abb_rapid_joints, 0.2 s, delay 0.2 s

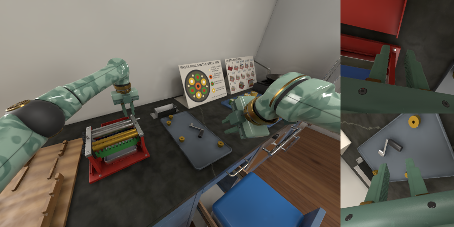R joints 90 57 -62 132 106 -111 10, 478 -208 1083, 56 12 -82, -82 -8 -57, 26. L joints 100 17 -77 44 126 -126 -79, 647 200 1026, -1 0 -100, 49 -87 -1, 24. Torso joints 295. Base. Head -1 34. Camera 172 -1 1349, 82 -1 -57, -1 -100 0
T_ROB_R: MoveAbsJ [90.4,57.2,-62.3,132.4,105.8,-110.9,10.0], vmax, fine, tool0;
T_ROB_R: g_MoveTo 26.5;
T_ROB_L: MoveAbsJ [100.3,16.6,-76.8,44.1,125.9,-126.0,-79.2], vmax, fine, tool0;
T_ROB_L: g_MoveTo 24.2;
Set_torso [295.3];
Set_base [0.0,0.0,0.0];
Set_head [-0.6,34.4];

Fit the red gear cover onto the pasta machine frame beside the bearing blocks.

T_ROB_R: MoveAbsJ [90.3,57.2,-62.3,132.4,105.8,-110.8,9.9], vmax, fine, tool0;
T_ROB_L: MoveAbsJ [96.1,11.3,-75.0,30.4,115.0,-116.6,-93.5], vmax, fine, tool0;
Set_base [0.1,-0.2,0.0];
